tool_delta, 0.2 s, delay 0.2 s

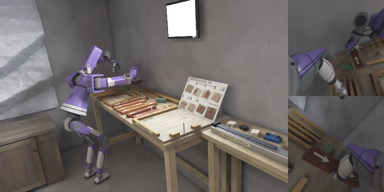R -187 602 2672, 0 100 0, -49 0 87, 25, tips 14 20 124, 16 75 125, 6 45 63, -10 42 57. L -361 436 2645, 0 100 0, -68 0 -73, 96, tips 15 12 123, 21 -106 124, 4 -106 125, -13 -107 122. Base. Camera 703, -3 28 96, 99 10 0

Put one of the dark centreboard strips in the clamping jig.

R500500463500500500485t503526493i503473493m500500500r500501499 L500500500 B500500500
